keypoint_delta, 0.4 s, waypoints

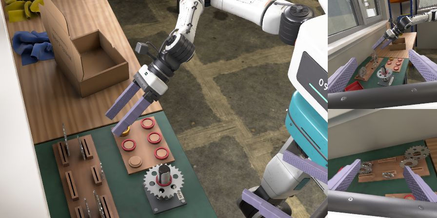R -130 912 811, -67 57 -47, -26 42 87, 106. L 213 770 539, -71 14 69, 70 4 71, 128. Camera 1099, 0 73 69, 100 0 0

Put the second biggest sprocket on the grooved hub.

R390603569502486495508507486 L500500500
